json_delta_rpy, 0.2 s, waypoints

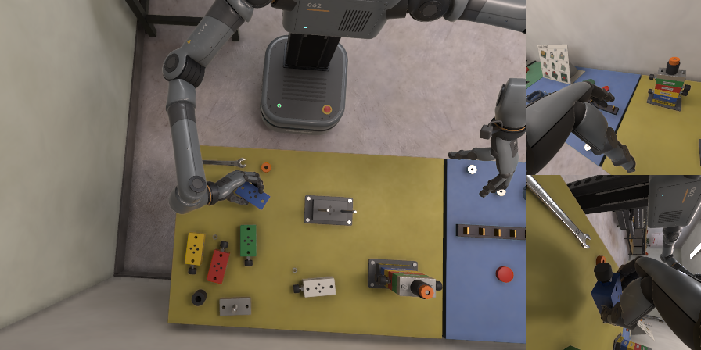R 610 -198 74, 35 62 -70, -88 48 0, 43, tips 16 20 123, 26 78 125, 6 79 125, -15 70 121. L 520 346 274, 25 -29 -92, -68 -73 5, 96, tips 17 13 122, 29 -106 123, 6 -107 125, -18 -107 121. Base. Camera 646 -154 1126, -9 -1 -100, -8 100 0

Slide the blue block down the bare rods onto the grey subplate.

{"right": {"position": {"x": 0.1, "y": 6.1, "z": 23.0}, "rotation": {"roll": 0.6, "pitch": -0.4, "yaw": -9.0}, "grip": 0.29, "thumb": {"thumb_x": 4.2, "thumb_y": 36.6, "thumb_z": -13.0}, "index": {"index_x": -2.0, "index_y": -24.9, "index_z": -6.0}, "middle": {"middle_x": 0.0, "middle_y": -15.9, "middle_z": -4.1}, "ring": {"ring_x": -0.2, "ring_y": -0.1, "ring_z": 0.0}}, "left": {"position": {"x": -0.9, "y": 0.2, "z": 0.4}, "rotation": {"roll": 0.0, "pitch": -0.1, "yaw": 0.0}}}
